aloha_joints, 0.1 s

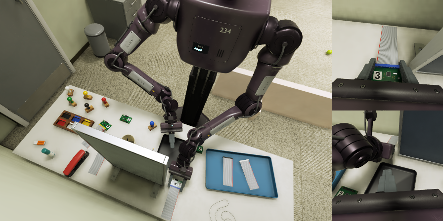R joints 34 39 -108 104 47 -36 -134, 412 -31 887, 77 36 -53, 43 -90 1, 0. L joints 16 7 -54 61 29 -32 -145, 581 52 802, 77 2 -64, 2 -100 0, 54. Torso joints 868. Base. Camera 697 21 1741, -48 -16 -87, -35 94 2
[0.278, 0.118, -0.938, 1.072, 0.503, -0.562, -2.531, 0.50, 0.586, 0.689, -1.880, 1.814, 0.813, -0.629, -2.346, 0.00, 0.868, 0.000, 0.000, 0.000]

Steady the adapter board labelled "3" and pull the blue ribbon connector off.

[0.272, 0.134, -0.934, 1.088, 0.497, -0.563, -2.528, 0.37, 0.586, 0.689, -1.880, 1.814, 0.813, -0.629, -2.347, 0.00, 0.868, 0.000, 0.000, 0.000]
